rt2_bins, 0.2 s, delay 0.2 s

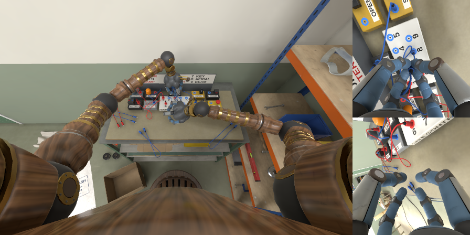R 558 46 179, 34 62 -70, -86 -10 -50, 33, tips 0 -27 178, 26 0 179, 0 26 179, -27 0 179. L 740 -3 183, -5 -19 -98, -90 -41 12, 7, tips 0 14 180, 13 -1 179, 0 -13 179, -13 -1 179. Base. Head 0 60. Camera 105 -1 919, 50 0 -87, 0 -100 0

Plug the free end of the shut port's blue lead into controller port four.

0 128 128 128 128 128 128 212 128 128 128 128 128 128 128 128 128 128 128 128 141 120 105 142 122 151 255 128 128 128 128 128 128 128 128 128 128 128 128 128 128 128 128 128
